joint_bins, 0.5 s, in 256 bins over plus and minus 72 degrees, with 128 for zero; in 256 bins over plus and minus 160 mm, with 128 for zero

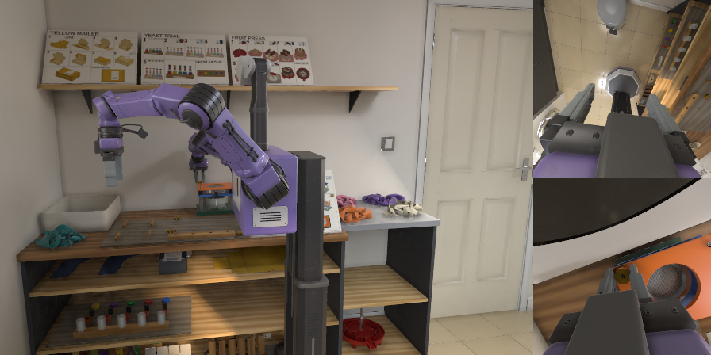R joints 116 51 -76 44 68 -70 32, 233 -890 1017, -6 -34 -94, -98 18 0, 28. L joints 145 19 51 84 -5 -104 77, 499 97 1207, 0 0 -100, 0 -100 0, 94. Torso joints 779. Base. Camera 273 1319 1417, -18 -97 -17, -98 18 0

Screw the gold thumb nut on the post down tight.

117 138 132 103 124 108 186 59 128 128 128 128 128 128 128 255 128 128 128 128
